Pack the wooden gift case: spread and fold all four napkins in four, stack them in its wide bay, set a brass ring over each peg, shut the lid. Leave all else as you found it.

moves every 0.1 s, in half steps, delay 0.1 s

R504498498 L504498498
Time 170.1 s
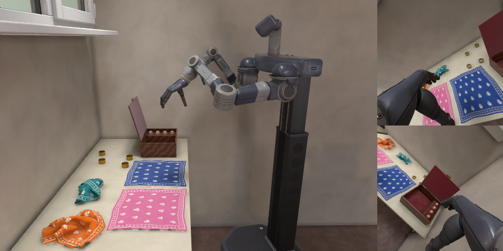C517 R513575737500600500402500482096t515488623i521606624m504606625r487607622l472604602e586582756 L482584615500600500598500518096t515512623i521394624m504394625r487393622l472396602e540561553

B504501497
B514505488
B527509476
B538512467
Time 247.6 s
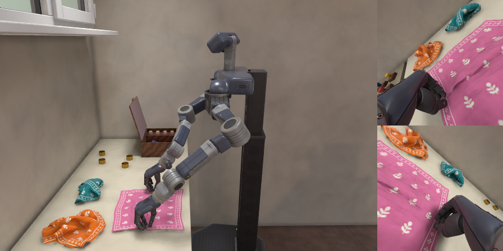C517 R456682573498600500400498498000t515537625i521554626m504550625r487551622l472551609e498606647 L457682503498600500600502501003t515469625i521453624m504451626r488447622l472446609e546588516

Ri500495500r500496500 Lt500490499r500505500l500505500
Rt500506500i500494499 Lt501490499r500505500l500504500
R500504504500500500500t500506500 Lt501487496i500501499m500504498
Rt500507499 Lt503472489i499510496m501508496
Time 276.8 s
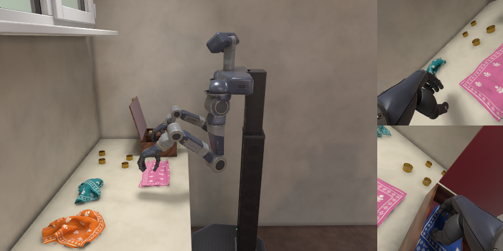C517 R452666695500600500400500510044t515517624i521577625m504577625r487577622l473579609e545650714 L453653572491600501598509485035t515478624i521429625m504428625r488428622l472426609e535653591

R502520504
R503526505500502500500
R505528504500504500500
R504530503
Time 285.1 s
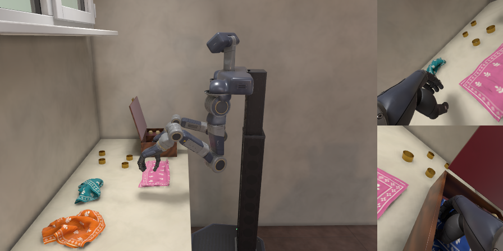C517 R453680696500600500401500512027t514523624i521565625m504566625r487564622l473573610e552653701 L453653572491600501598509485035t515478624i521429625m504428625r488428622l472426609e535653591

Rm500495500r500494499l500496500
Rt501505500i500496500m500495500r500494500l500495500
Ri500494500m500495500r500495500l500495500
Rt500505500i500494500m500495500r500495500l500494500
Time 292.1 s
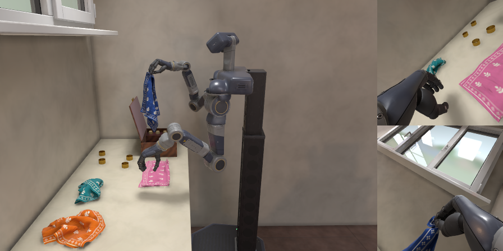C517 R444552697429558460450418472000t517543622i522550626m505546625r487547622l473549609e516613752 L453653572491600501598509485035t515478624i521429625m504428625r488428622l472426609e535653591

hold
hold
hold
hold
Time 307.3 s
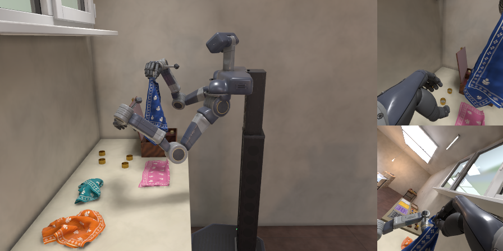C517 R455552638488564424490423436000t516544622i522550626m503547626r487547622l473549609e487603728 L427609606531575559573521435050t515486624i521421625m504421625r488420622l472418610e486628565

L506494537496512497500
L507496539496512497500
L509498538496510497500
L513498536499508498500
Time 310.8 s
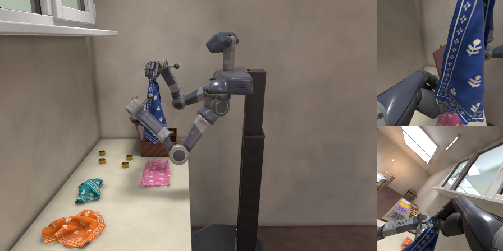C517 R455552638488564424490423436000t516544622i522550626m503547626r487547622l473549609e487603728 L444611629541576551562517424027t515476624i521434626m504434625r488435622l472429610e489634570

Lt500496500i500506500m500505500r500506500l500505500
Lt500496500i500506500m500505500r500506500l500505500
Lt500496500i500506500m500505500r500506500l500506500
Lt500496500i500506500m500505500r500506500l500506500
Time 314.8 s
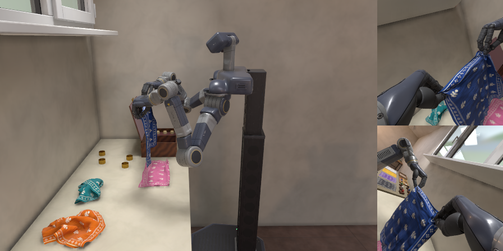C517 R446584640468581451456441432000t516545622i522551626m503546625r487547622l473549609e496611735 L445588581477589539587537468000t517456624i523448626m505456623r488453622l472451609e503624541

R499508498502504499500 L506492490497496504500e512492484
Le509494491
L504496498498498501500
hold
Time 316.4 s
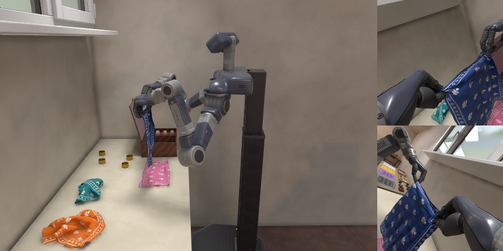C517 R445586639468582452454443432000t516545622i522551626m503547626r487547622l473549609e496611733 L446586579474590535588537470000t518454623i523445627m505460621r488453622l472451609e505623537

B484530499
B480539499
B476546499
B473552499
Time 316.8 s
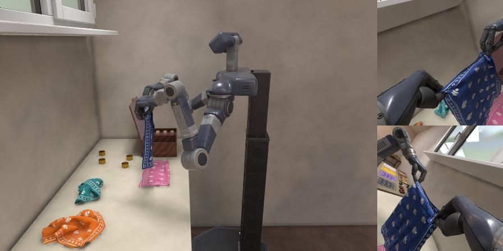C517 R451585625468582452454442432000t516545622i522551626m503547626r487547622l473549609e502611716 L452586564474590535588538470000t518453623i523445627m505460621r488453622l472451609e511623520

R499500503 Lt502467480 B471556499
B470558499
B470557499
B472554499
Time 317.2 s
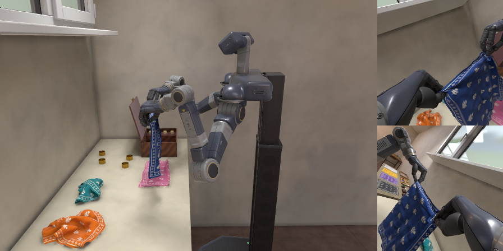C517 R460585599468582453454443432000t516545622i522551626m503547626r487547622l473549609e512611690 L461586538474590536588538470000t518453622i523445627m505460621r488453622l472451609e520623494

Lt503468480 B474550499
B477544499
B481536499
B486527499
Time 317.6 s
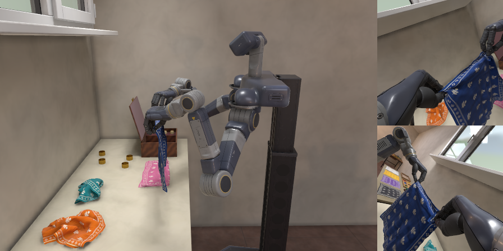C517 R468585576467582453454443432000t516545622i522551626m503547626r487547622l473549609e520612670 L468586515474590536587538469000t518452622i523445627m505460621r488453622l472451609e527623473

L501498506 B491517500
B496507500
hold
hold
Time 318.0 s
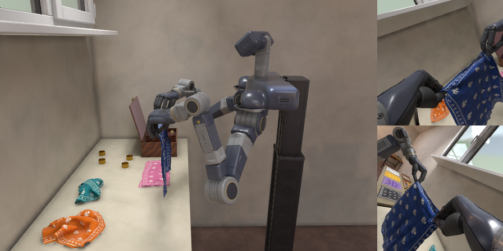C517 R471585570467582453454443432000t516545622i522551626m503547626r487547622l473549609e522612665 L471586509474590536587538469000t517452622i523445627m505460621r488453622l472451609e529623468

hold
hold
hold
hold
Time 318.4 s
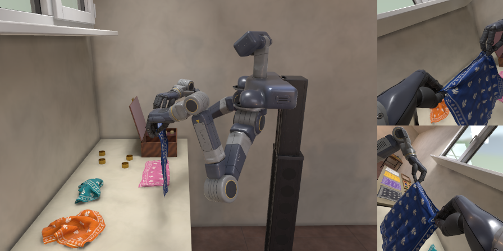C517 R470585571467582453454443433000t516545622i522551626m503547626r487547622l473549609e522611665 L471586510474590536587538469000t517452622i523445627m505460621r488453622l472451609e529623468

hold
hold
R502498504
hold
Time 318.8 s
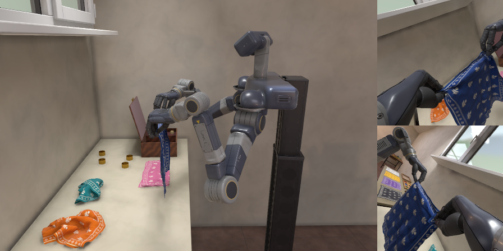C517 R470585570467582453454443433000t516545622i522551626m503547626r487547622l473549609e522611665 L471586510474590536587538469000t517452622i523445627m505460621r488453622l472451609e529623468

hold
hold
hold
hold
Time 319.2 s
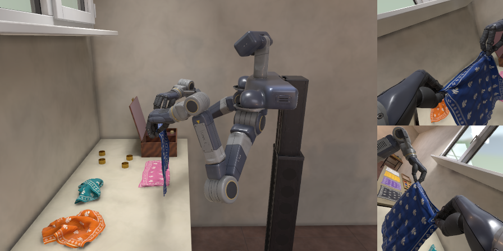C517 R470585570467582453454443432000t516545622i522551626m503547626r487547622l473549609e522611665 L471586510474590536587538469000t517452622i523445627m505460621r488453622l472451609e529623468

hold
hold
hold
hold
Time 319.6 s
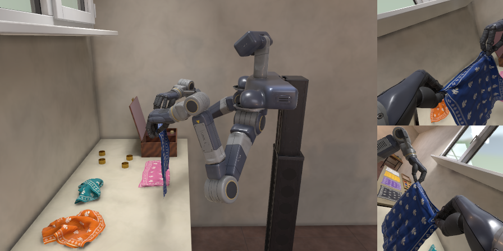C517 R470585570467582453454443433000t516545622i522551626m503547626r487547622l473549609e522611665 L471586510474590536587538469000t517452622i523445627m505460621r488453622l472451609e529623468

hold
hold
hold
hold
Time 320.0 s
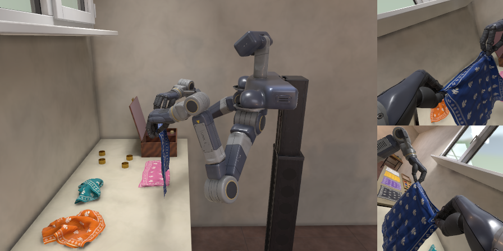C517 R470585570467582453454443432000t516545622i522551626m503547626r487547622l473549609e522611665 L471586510474590536587538469000t517452622i523445627m505460621r488453622l472451609e529623468

hold
hold
hold
hold
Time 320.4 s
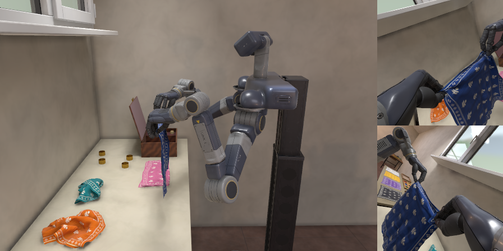C517 R470585570467582453454443432000t516545622i522551626m503547626r487547622l473549609e522611665 L471586510474590536587538469000t517452622i523445627m505460621r488453622l472451609e529623468

hold
hold
hold
hold
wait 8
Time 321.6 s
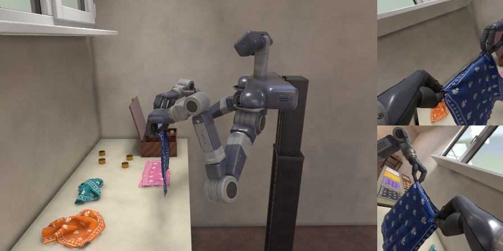C517 R470585570467582453454443432000t516545622i522551626m503547626r487547622l473549609e522611665 L471586510474590536587538469000t517452622i523445627m505460621r488453622l472451609e529623468

hold
R494500501 L495498498498498501500
R483500498 L483498498497496499500
R469500494502498499500 L470500495497494499500
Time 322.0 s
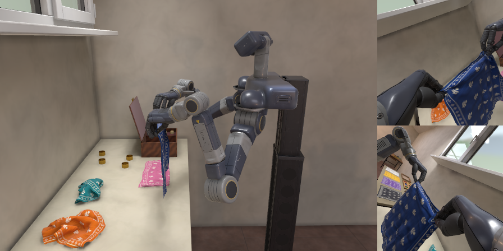C517 R469585570467582453454443433000t516545622i522551626m503547626r487547622l473549609e521611664 L469586509474590534588537470000t517452622i523445627m505460621r488453622l472451609e528622468

R460500492504496498500 L460500494497492499500
R450502491504498498500 L451500490495490498500
R444504489504498498500 L445502491493488499500
R442504488504496498500 L443504492494488501500
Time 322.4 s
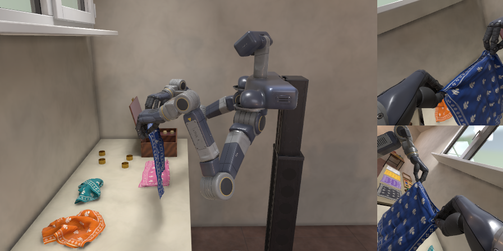C517 R458587567470584454454445430000t516545622i522551626m503546626r487547622l473549609e516608660 L458587507473592529590535475000t517452622i523445627m505460621r488453622l472451609e524619468

R441506491504496498500 L443506492494488501500
R442508493505496497500 L444506493492488502500
R442510493505496497500e477474474 L444506496492488502500
R443510494504496498500e477474474 L444508496492490502500
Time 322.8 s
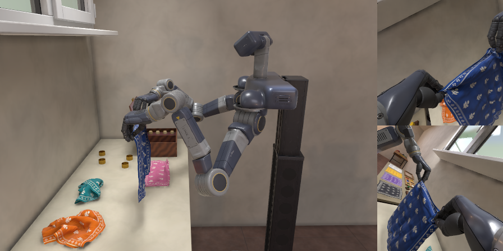C517 R445589565474586456455449426000t516545622i522551626m503546626r487547622l473549609e511603654 L445589505470593522592534481000t517452622i523445627m505460621r488453622l472451609e520616470

R442512497504496498500 L444510498490490503500
R442514497505498497500 L444512498490490503500e482486505
R443514499506498499500 L444514498490492503500
R445518500504496500500 L445516500490492503500
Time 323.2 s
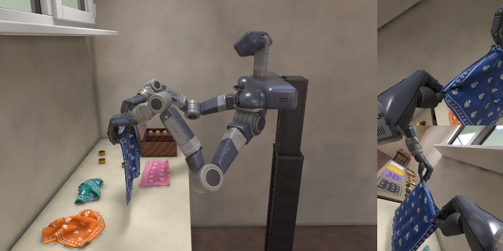C517 R432592564477588459456453423000t516545622i522551626m503546626r487547622l473549609e506597647 L432592504468594513593534485000t517452622i523445627m505460621r488453622l472451609e516614471

R447522499504496498500 L448520501492492502500
R450528500505496497500 L453528500492492502500
R456534499508496498500 L460536501492492502500
R472542499508496498500 L480546501
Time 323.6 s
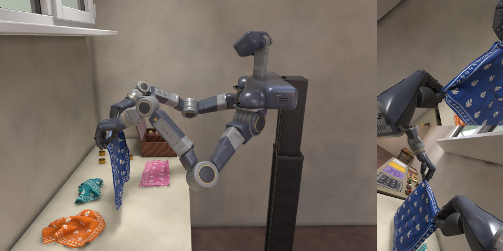C517 R420599563480590462458457420000t516545622i522551626m503546626r487547622l473549609e503593637 L420598503467594505593534488000t517452622i523445627m505460621r488453622l472451609e512614474

R491550500507496496500 L503554501498498501500
R513554502507496496500 L523552501
R529550503508496498500 L538544503e539540502
R543540504506496499500 L549536503e543538500
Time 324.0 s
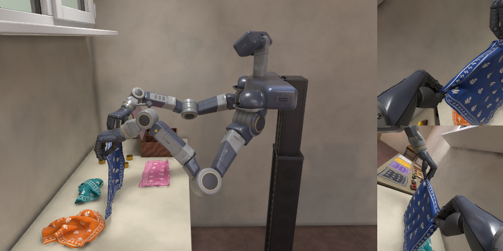C517 R421610563484593467460463416000t516545622i522551626m503546626r487547622l473549609e503596635 L423610503466594504593534489000t517452622i523445627m505460621r488453622l472451609e519623476

R552532504504496498500e515532533 L556528502e542538502
R556530502504494498500 L556530502e542540507
R554532503505494497500 L551534502e545540512
R551536502505496497500 L548538501e547540516
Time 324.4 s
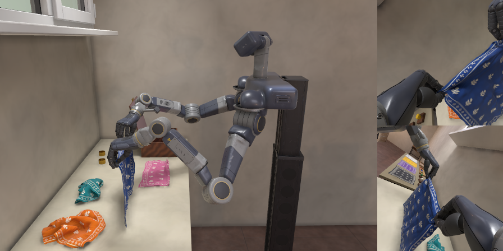C517 R432618563486594469463466413000t516545622i522551626m503546626r487547622l473549609e507604643 L435617503466594504593534489000t517452622i523445627m505460621r488453622l472451609e529632477

R548538501505496497500 L548538501e549538519
R547540502505496497500 L547540502
R547540502507496496500 L547540502
R545542503505498497500 L547542502
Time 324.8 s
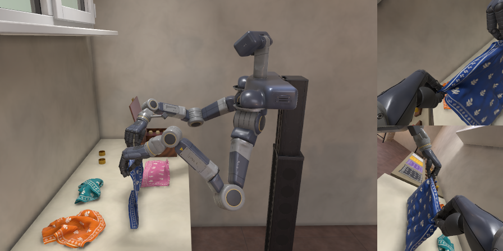C517 R442626563489596473464471411000t516546622i522551626m503546626r487547622l473549609e511611647 L445626504466594504593534489000t517452622i523445627m505460621r488453622l472451609e541640483

R544542501505496497500 L544542501
R544542501505496497500 L544542501
R544542501506496499500 L544544501
R544544501506496499500 L544544501
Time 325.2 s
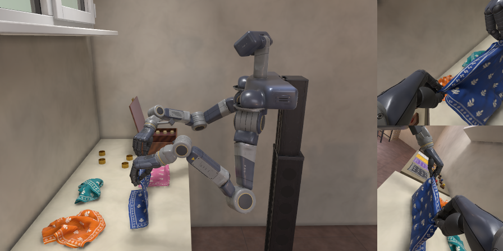C517 R451636563491597477466475409000t516546622i522551626m503547626r487547622l473549609e516617649 L454636504466594504593534489000t517451622i523445627m505460621r488453622l472451609e553648495

R544544501505496497500 L544544501
R542544502505496497500e522522511 L544544501
R544544501505496497500e522520511 L542544502
R542544502506496499500e523522508 L541544501
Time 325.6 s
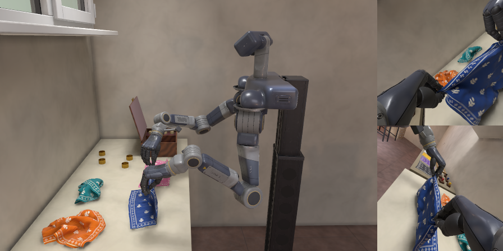C517 R461646564493598481469479407000t516546622i522551626m503547626r487547622l473549609e522623651 L463646504466594504593534489000t517451622i523445627m505460621r488453622l472451609e563653516

R541544501506496499500e523524506 L543544500
R541544501505496497500e525524505 L543544500
R543546500505496497500e525522505 L543544500
R541546501506496499500 L543546500
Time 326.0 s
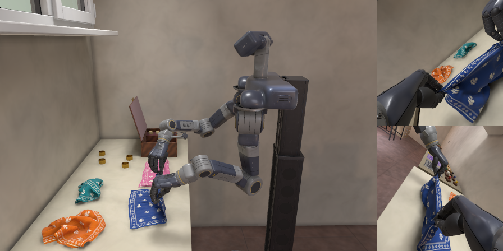C517 R470656564495599484471484406000t516546622i522551626m503547626r487547622l473549609e527628653 L472656504466594504593534489000t517451622i523445627m505460621r488453622l472451609e567650539

R541544501506496499500 L543546500
R543544500505496497500 L543546500
R543546500506496499500 L543544500e503472557
R543544500506494499500 L543542500e501474552
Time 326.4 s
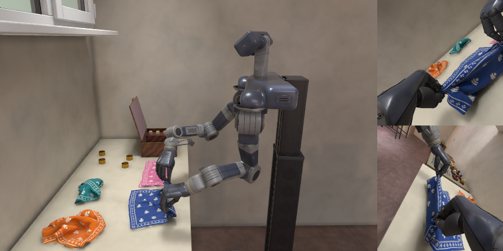C517 R478667564497599489474488404000t516546622i522551626m503547626r487547622l473549609e533633653 L481666505466594504593534489000t517451622i523445627m505460621r488453622l472451609e569644554

R541542501508494498500 L545542499
R540536499508496498500 L543536500
R537530501506498499500 L538528500
R530522500504498498500 L530520500
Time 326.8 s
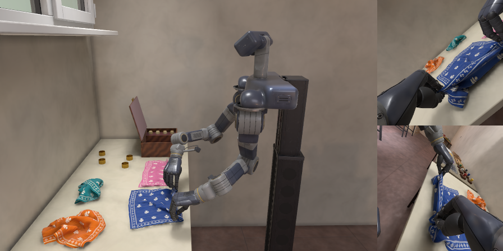C517 R487675564498600493477493403000t516546622i522551626m503547626r487547622l473549609e539637653 L490674505466594504593534489000t517451622i523445627m505460621r488453622l472451609e569640562

R521514500504498498500 L521514500
R512508501 L512508498500500500500
R504502500
L502498499
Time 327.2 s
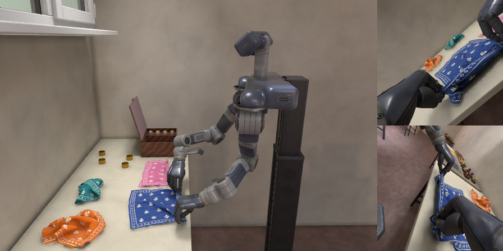C517 R490677564499600495478495403000t516546622i522551626m503547626r487547622l473549609e540638653 L492677505466594504593534489000t517451622i523445627m505460621r488453622l472451609e570639563

hold
hold
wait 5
R498492501 L497492499
R494484501498500501500 L493484499
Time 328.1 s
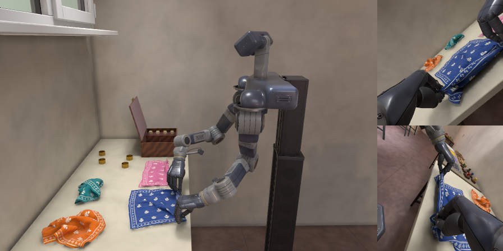C517 R489677564499600495478495403000t516546622i522551626m503547626r487547622l473549609e540638653 L492676505466594504593534489000t517451622i523445627m505460621r488453622l472451609e570639563

R487472500498502501500 L486472499
R480464501496502502500 L478462498e494512485
R475456500496502502500 L474454498
R473452501496502500500e469476505 L472452499
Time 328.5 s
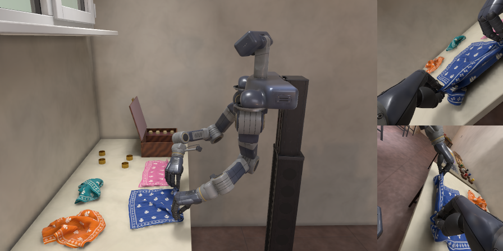C517 R485669564498600492476492403000t516546622i522551626m503547626r487547622l473549609e536635653 L487668505466594504593534489000t517451622i523445627m505460621r488453622l472451609e569641559

R471448502496504500500 L470450500
R470448500495504503500 L470448498
R472450499495504503500 L470448498
R471450502496504502500 L470450498
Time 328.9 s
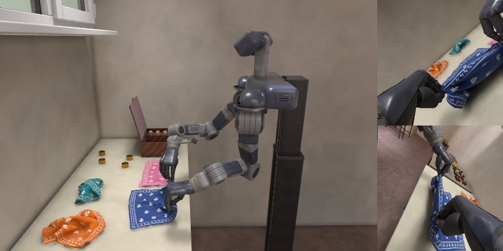C517 R479659564497599489474489404000t516546622i522551626m503547626r487547622l473549609e530630654 L481659504466594504593534489000t517451622i523445627m505460621r488453622l472451609e568647549

R469450501496504500500 L470450498
R469450501494502501500 L468448499
R469450501495502503500 L468450499
R470452500496504502500 L469450501
